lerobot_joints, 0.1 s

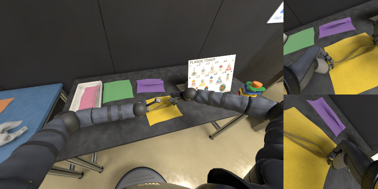R joints 70 64 -93 106 43 -49 51, 547 -312 15, -1 -9 -100, 99 13 -2, 0, tips 13 35 124, 17 48 125, 7 43 64, -9 41 58, -21 41 52. L joints 63 11 -91 97 24 -73 109, 511 -110 18, 3 -37 -93, -99 -14 2, 0, tips 13 -40 123, 17 -54 125, 7 -45 63, -10 -43 56, -22 -42 50. Torso joints 688. Base. Head -8 46. Camera 129 -11 581, 69 -10 -72, -14 -99 0
{"right_j1.pos": 69.9, "right_j2.pos": 64.1, "right_j3.pos": -93.0, "right_j4.pos": 105.6, "right_j5.pos": 42.9, "right_j6.pos": -49.1, "right_j7.pos": 51.4, "right_grip.pos": 0, "right_thumb_x.pos": 12.5, "right_thumb_y.pos": 34.7, "right_thumb_z.pos": 123.5, "right_index_x.pos": 17.1, "right_index_y.pos": 48.4, "right_index_z.pos": 124.7, "right_middle_x.pos": 6.7, "right_middle_y.pos": 43.4, "right_middle_z.pos": 64.4, "right_ring_x.pos": -9.5, "right_ring_y.pos": 40.6, "right_ring_z.pos": 57.7, "right_little_x.pos": -21.5, "right_little_y.pos": 40.8, "right_little_z.pos": 52.0, "left_j1.pos": 63.1, "left_j2.pos": 11.1, "left_j3.pos": -90.9, "left_j4.pos": 96.6, "left_j5.pos": 23.6, "left_j6.pos": -73.3, "left_j7.pos": 109.0, "left_grip.pos": 0, "left_thumb_x.pos": 12.9, "left_thumb_y.pos": -39.7, "left_thumb_z.pos": 123.2, "left_index_x.pos": 16.7, "left_index_y.pos": -53.5, "left_index_z.pos": 124.7, "left_middle_x.pos": 6.8, "left_middle_y.pos": -45.2, "left_middle_z.pos": 62.7, "left_ring_x.pos": -9.9, "left_ring_y.pos": -42.8, "left_ring_z.pos": 56.0, "left_little_x.pos": -22.3, "left_little_y.pos": -42.3, "left_little_z.pos": 50.4, "t1.pos": 687.8, "forward.pos": 0.0, "left.pos": 0.0, "turn_left.pos": 0.0, "pan.pos": -8.1, "tilt.pos": 45.9}

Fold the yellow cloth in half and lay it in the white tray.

{"right_j1.pos": 70.0, "right_j2.pos": 64.1, "right_j3.pos": -93.0, "right_j4.pos": 105.5, "right_j5.pos": 43.0, "right_j6.pos": -49.1, "right_j7.pos": 51.4, "right_grip.pos": 0, "right_thumb_x.pos": 17.0, "right_thumb_y.pos": 53.5, "right_thumb_z.pos": 117.2, "right_index_x.pos": 21.3, "right_index_y.pos": 27.3, "right_index_z.pos": 114.4, "right_middle_x.pos": 6.7, "right_middle_y.pos": 44.4, "right_middle_z.pos": 63.1, "right_ring_x.pos": -10.5, "right_ring_y.pos": 41.6, "right_ring_z.pos": 56.7, "right_little_x.pos": -21.5, "right_little_y.pos": 41.8, "right_little_z.pos": 51.0, "left_j1.pos": 63.2, "left_j2.pos": 11.1, "left_j3.pos": -90.8, "left_j4.pos": 96.8, "left_j5.pos": 23.8, "left_j6.pos": -73.6, "left_j7.pos": 108.9, "left_grip.pos": 0, "left_thumb_x.pos": 15.9, "left_thumb_y.pos": -46.3, "left_thumb_z.pos": 121.3, "left_index_x.pos": 17.8, "left_index_y.pos": -46.3, "left_index_z.pos": 122.0, "left_middle_x.pos": 6.8, "left_middle_y.pos": -44.5, "left_middle_z.pos": 63.3, "left_ring_x.pos": -10.0, "left_ring_y.pos": -42.9, "left_ring_z.pos": 55.9, "left_little_x.pos": -21.9, "left_little_y.pos": -42.4, "left_little_z.pos": 50.2, "t1.pos": 687.7, "forward.pos": 0.1, "left.pos": 0.0, "turn_left.pos": 0.0, "pan.pos": -8.0, "tilt.pos": 45.9}
